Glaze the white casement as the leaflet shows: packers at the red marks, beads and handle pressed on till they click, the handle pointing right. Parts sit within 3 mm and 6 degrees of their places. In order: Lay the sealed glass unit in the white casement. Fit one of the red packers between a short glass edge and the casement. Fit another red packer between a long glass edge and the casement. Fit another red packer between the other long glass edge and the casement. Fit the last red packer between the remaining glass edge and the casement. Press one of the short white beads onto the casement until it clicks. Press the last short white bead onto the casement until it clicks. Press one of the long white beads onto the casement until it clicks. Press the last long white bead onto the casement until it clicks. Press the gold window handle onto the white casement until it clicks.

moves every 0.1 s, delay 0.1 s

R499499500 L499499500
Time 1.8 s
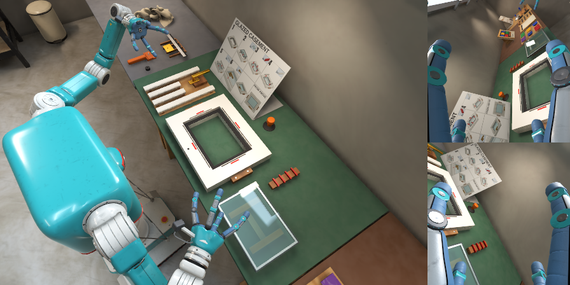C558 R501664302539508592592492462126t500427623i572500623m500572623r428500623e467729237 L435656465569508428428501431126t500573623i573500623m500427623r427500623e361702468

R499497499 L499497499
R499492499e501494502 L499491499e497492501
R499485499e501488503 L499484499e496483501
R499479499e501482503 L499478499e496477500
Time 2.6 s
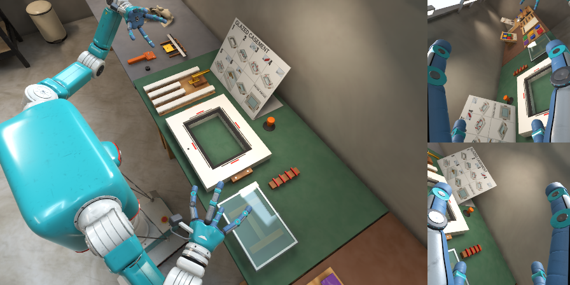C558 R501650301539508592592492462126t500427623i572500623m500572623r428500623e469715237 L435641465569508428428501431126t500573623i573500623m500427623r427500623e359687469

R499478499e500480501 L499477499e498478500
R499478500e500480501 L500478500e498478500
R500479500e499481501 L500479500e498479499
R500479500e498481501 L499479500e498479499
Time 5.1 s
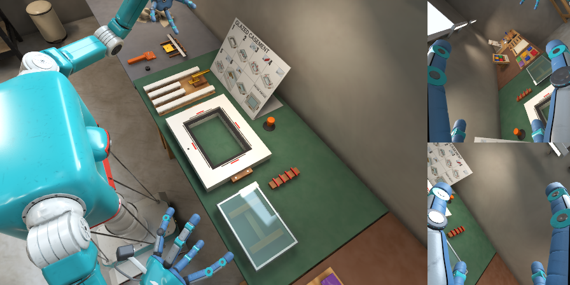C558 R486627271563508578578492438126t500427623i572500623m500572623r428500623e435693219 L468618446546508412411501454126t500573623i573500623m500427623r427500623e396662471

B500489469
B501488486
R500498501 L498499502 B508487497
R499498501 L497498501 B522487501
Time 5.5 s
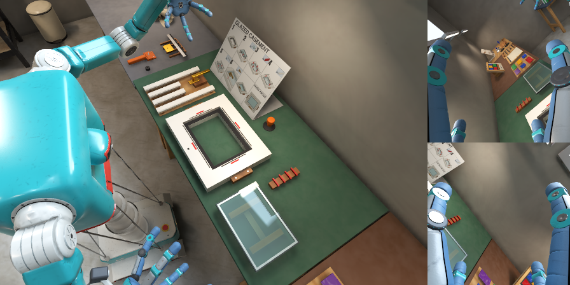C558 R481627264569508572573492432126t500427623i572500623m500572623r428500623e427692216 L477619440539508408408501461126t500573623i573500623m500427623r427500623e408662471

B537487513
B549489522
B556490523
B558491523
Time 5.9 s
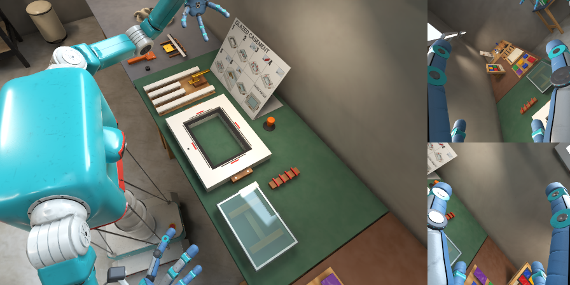C558 R495627266571508570570492429126t500427623i572500623m500572623r428500623e443692221 L496619442536508407407501464126t500573623i573500623m500427623r427500623e428662476

R498499498 B555492522
L498498499 B548493522
B537493523
B522493523
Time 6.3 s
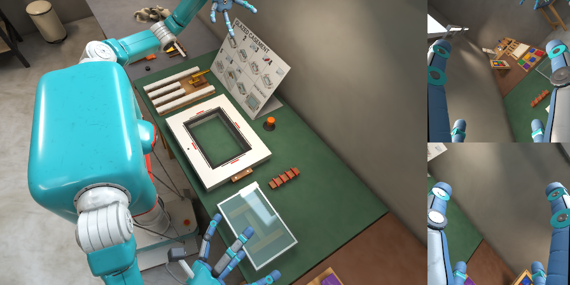C558 R515627272571508570570492429126t500427623i572500623m500572623r428500623e461692226 L517619448536508407407501464126t500573623i573500623m500427623r427500623e447662481

B509493525
B503494518
B502496508
hold
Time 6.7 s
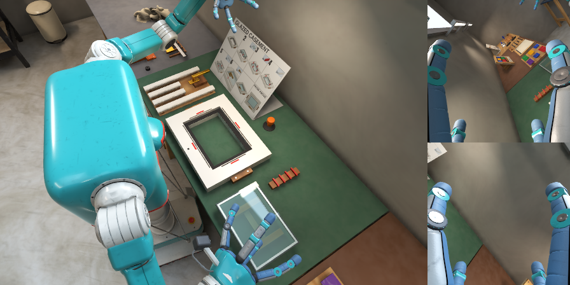C558 R520627276568508573573492432126t500427623i572500623m500572623r428500623e469692228 L514618452540508409408502460126t500573623i573500623m500427623r427500623e443662483

hold
hold
hold
hold
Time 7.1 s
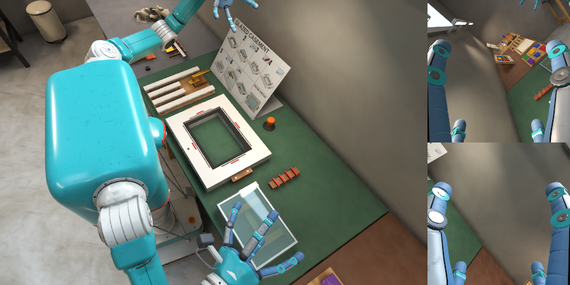C558 R521627277567508573574492433126t500427623i572500623m500572623r428500623e470692229 L514618453541508409409501459126t500573623i573500623m500427623r427500623e442662483

R501499500
L500499500
hold
hold
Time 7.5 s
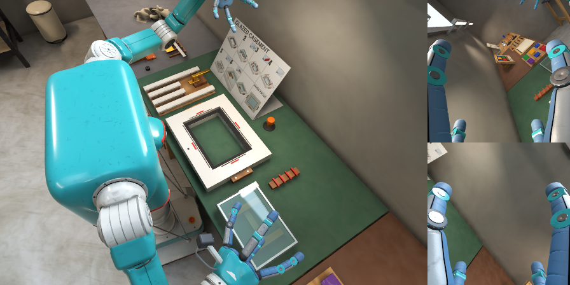C558 R522627277567508573574492433126t500427623i572500623m500572623r428500623e470692229 L515619453541508409409501459126t500573623i573500623m500427623r427500623e442662483

hold
Lt500501500i501500500m500499500r499500500 B500500500
Lt500509496i509500496m500491496r491500496
Lt500520488i520500488m500480488r480500488
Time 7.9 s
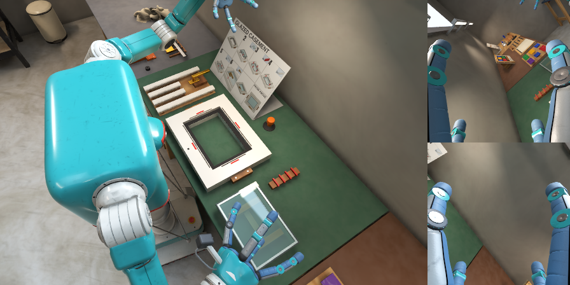C558 R522627277567508573574492433126t500427623i572500623m500572623r428500623e470692229 L515619453541508409409501459126t500573623i574500623m500426623r426500623e442662483

Lt500527480i527500480m500473480r473500480
Lt500524480i525500479m500475479r475500479
hold
hold
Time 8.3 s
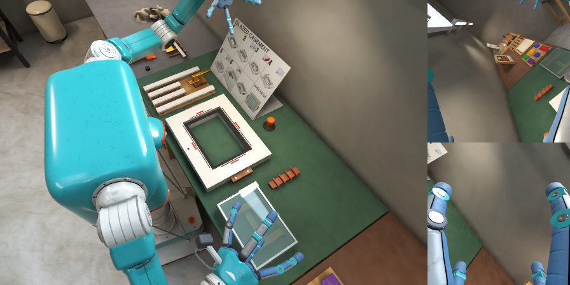C558 R522627277567508573574492433126t500427623i572500623m500572623r428500623e470692229 L515619453541508409409501459126t500601603i600500604m500400604r400500604e442662483

hold
hold
Rt500499499i501500499m500501499r499500499
Rt500491496i509500496m500509496r491500496
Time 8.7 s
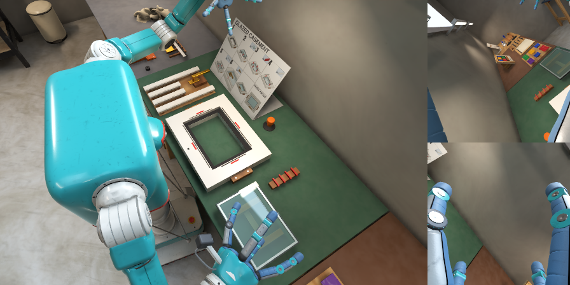C558 R522627277567508573574492433126t500427623i572500623m500572623r428500623e470692229 L515619453541508409409501459126t500604600i604500600m500396600r396500600e442662483

Rt500480488i521500488m500521488r479500488
Rt500473480i528500480m500528480r472500480
Rt500476480i524500479m500524479r476500479
Ri515500485m500515485r485500485
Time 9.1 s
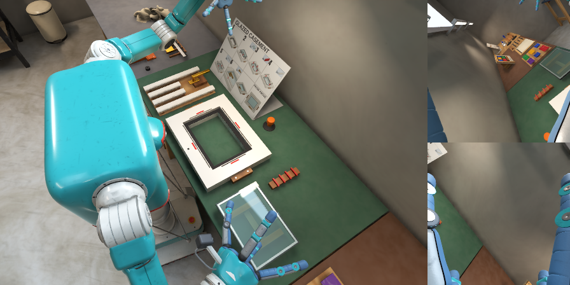C558 R522627277567508573574492433126t500405609i595500610m500595610r405500610e470692229 L515619453541508409409501459126t500605600i604500600m500396600r396500600e442662483

hold
hold
hold
R502505501499498502500 L500506488501499503500
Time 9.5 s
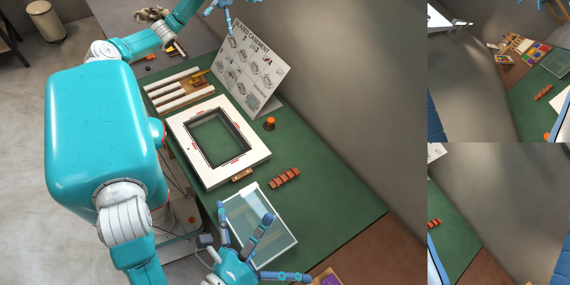C558 R522627277567508573574492433126t500396600i604500601m500604601r396500601e470692229 L515619453541508409409501459126t500605599i604500600m500396600r396500600e442662483

R504512502497496505500 L501514474501498505500
R506519502495493507500 L502521463502496507500
R508522503495492509500 L503524458502496509500
R509524504494492510500 L503526455502496510500
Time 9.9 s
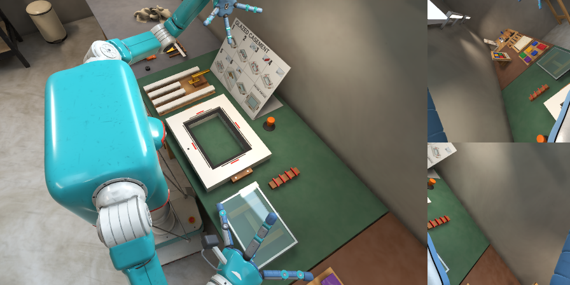C558 R524634278561517578579495439126t500396600i604500600m500604600r396500600e469693228 L516626441544514411411495455126t500605599i604500600m500396600r396500600e440668482

R510525504494491510500 L503526455502496510500
R510525504494491509500 L503526455502496510500
R509525504494491509500 L503526456502495509500
R509525504494492510500 L503526455503495509500
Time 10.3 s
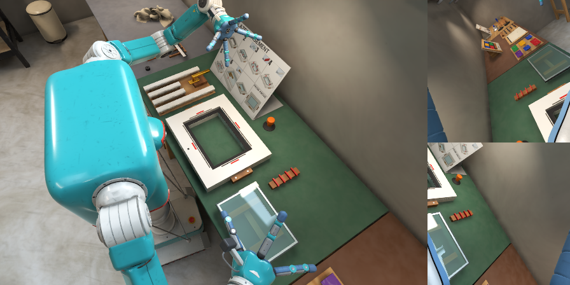C558 R528645280547532583587502450126t500396600i604500600m500604600r396500600e470691228 L517638422546523414415483450126t500605599i604500600m500396600r396500600e440673480

R510525504494492510500 L503526455503496510500
R510525504493491510500 L503525455502496510500
R510525504493491510500 L503526455502496510500
R509525504494492509500 L503526455502496509500e517506484
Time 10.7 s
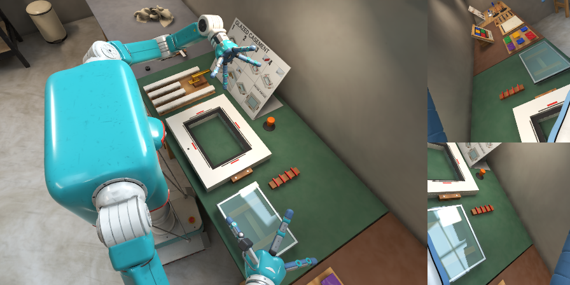C558 R532657282529546584592512462126t500395600i604500600m500604600r396500600e473688227 L519650402548533419422473443126t500605599i604500600m500396600r396500600e444674476

R509525505494492509500 L503526455502496509500e519507481
R510525505494491510500 L503526455502496510500e520506478
R510525504494491510500 L503526456503495510500e521505476
R509525504494492509500 L503526456503495510500
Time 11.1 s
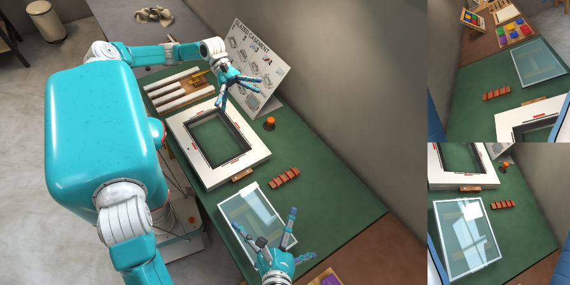C558 R536669284511556582594522472126t500395599i604500600m500604600r396500600e478686227 L521662383547542423430464438126t500605599i604500600m500396600r396500600e453677467

R509525505494492509500e513488498 L503526454502496510500
R510525505494491510500e514483496 L503526455502496510500
R510525505494491509500e517486501 L503526456503496509500
R509525505494492509500e518487503 L503526455503495509500
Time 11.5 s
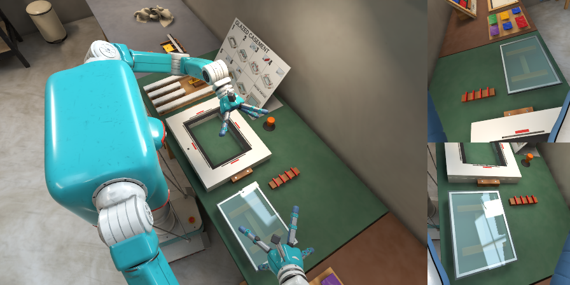C558 R540681286491563577592534482126t500395599i604500600m500604600r396500600e484680227 L522674364545552427441457432126t500605599i604500600m500396600r396500600e462679453

R508524504494492509500e519485503 L503526455502495510500
R507520503493491510500e521483504 L503526455502496510500
R506517503494491509500e521484506 L503526456502496510500
R506519503495493507500e518488507 L503525458503495511500
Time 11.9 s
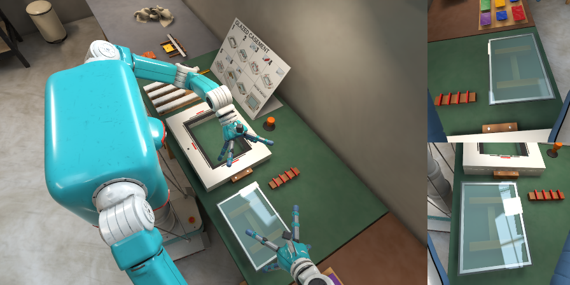C558 R543691287472567568588546491126t500395599i604500600m500604600r396500600e493674229 L524686344542561432452451427126t500605599i604500600m500396600r396500600e468681435

R505523503496495506500e513494508 L502525462503495511500
R504529502e507503508 L501531467502496507500
R504534502499499501500 L501537474501498503500
R502531502 L500536485
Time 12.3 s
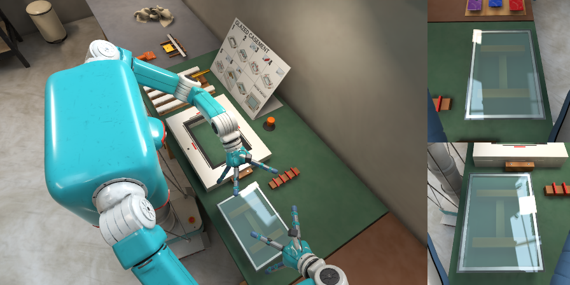C558 R545702288463568564585552494126t500395599i604500600m500604600r396500600e497674232 L525700329537568437463448423126t500605599i604500600m500396600r396500600e469683421

R500522501 L500529494
R499511500 L500516499
hold
L499499500
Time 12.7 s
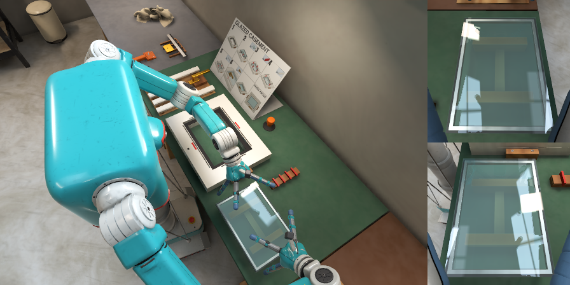C558 R546711289463568563585552494126t500395599i604500600m500604600r396500600e496677234 L526710326537568437464448422126t500605599i604500600m500396600r396500600e467686419

hold
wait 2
R499497499 L499498499
L499497499
hold
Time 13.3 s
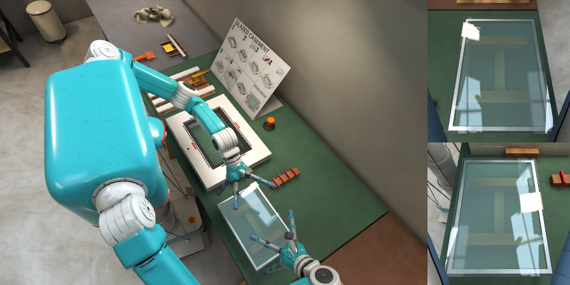C558 R546710288463568563585552494126t500395599i604500600m500604600r396500600e496676233 L526710326537568437463448422126t500605599i604500600m500396600r396500600e467685419

R499498500 L499498500
hold
hold
R499512500 L499513500
R499524501 L499526500
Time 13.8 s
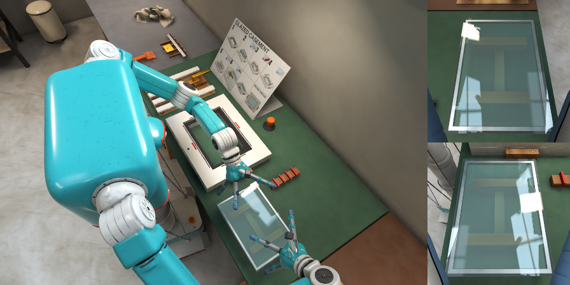C558 R546711288463568563585552494126t500395599i604500600m500604600r396500600e496677234 L525710326537568437463448423126t500605599i604500600m500396600r396500600e466686419

R499528502 L499530499e490514495
R499524502 L500525498
R497515503 L500515496
R496505504 L502506495
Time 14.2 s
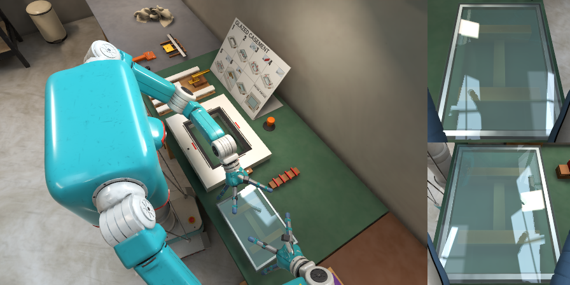C558 R545722289463568563585552494126t500395599i604500600m500604600r396500600e495681236 L525723326537568437463448423126t500605599i604500600m500396600r396500600e463690417

R496500506 L503501493
R495499508500500499500 L504499492
R494499509 L504497492
R494498510r499500499 L504496490e506492494
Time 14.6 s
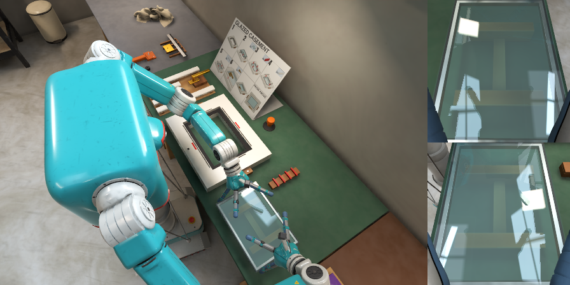C558 R544723291464569562586551493126t500395599i604500600m500605599r395500599e495682236 L527724324537569438464449422126t500605599i604500600m500396600r395500599e464689414

R494495510m500501499 L503493490e507491497
R494492510 L503489491m500499499e505492498
R494488510 L502484491496500498500
R494485510 L501481491
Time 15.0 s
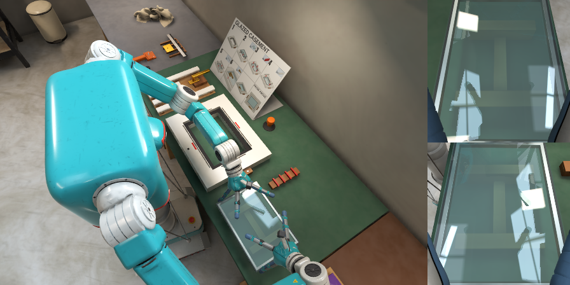C558 R544722291465571561586550492126t500395599i604500600m500605599r395500599e494681235 L527723324536571439464450421126t500605599i604500600m500395600r395500599e467685415

R494489509 L501485491m500498498
Rr499500499
L501492491
Rm500501498 Lm500498497
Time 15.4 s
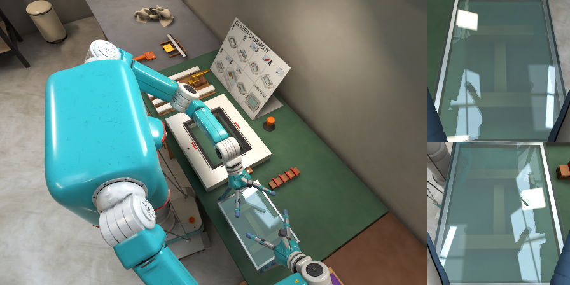C558 R544719291465571561586550492126t500395599i604500600m500605599r395500599e495680234 L527721324536571439464450421126t500605599i604500600m500396600r395500599e468685416

R493496512r499500498 L500492493
R489493523 L496489504m500498497
R485491536 L492487518
R480492548 L488487530
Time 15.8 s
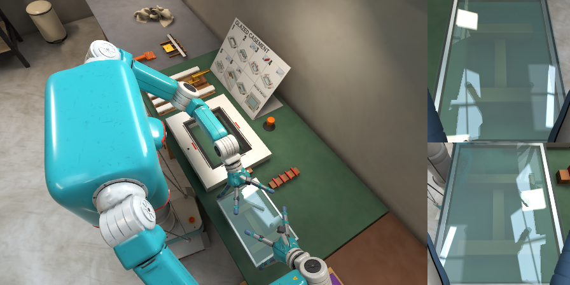C558 R542717297465571561586550492126t500395599i604500600m500605598r395500598e495681235 L525719329536571439464450421126t500605599i604500600m500395599r395500599e467686422

R477494555 L485490538
R476496558 L484492540
R475497559 L483494541
R475496558 L483493541
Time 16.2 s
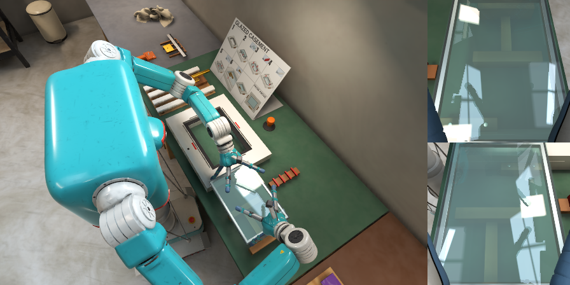C558 R535717317464571561586550492126t500395599i604500600m500605598r395500598e496685241 L518718349536571439464450421126t500605599i604500600m500395598r395500599e460689442

R475496558e505519526 L484493540
R475496558m500500499 L484494540
R475496558 L484494541
R474496558r499500500 L484493541
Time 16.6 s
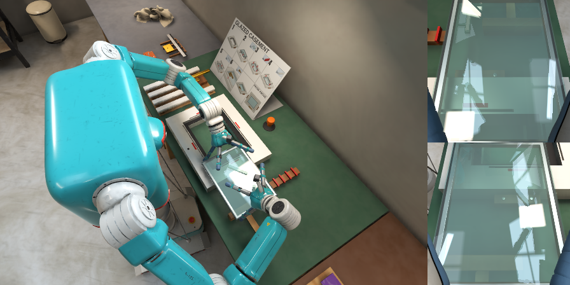C558 R527717338464571561586550492126t500395599i604500600m500605598r395500598e500691251 L510718370535571439464450421126t500605599i604500600m500395598r395500599e449688461

R474496558 L484494540
R474495558m500500501 L484494540
R475495558 L485494540
R475495558e503513542 L485494540
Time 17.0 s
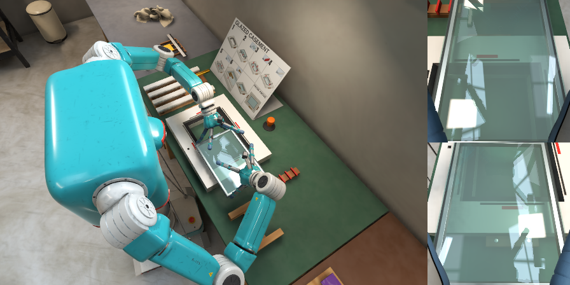C558 R520717358465571561586550492126t500395599i604500600m500605600r395500599e504694264 L502718391535571439464450421126t500605599i604500600m500395598r395500599e435682477

R473495558504500502500m500501499 L485493541m500499499
R473495558 L484494541
R474495556m500501498 L485494539
R476495549 L488494532
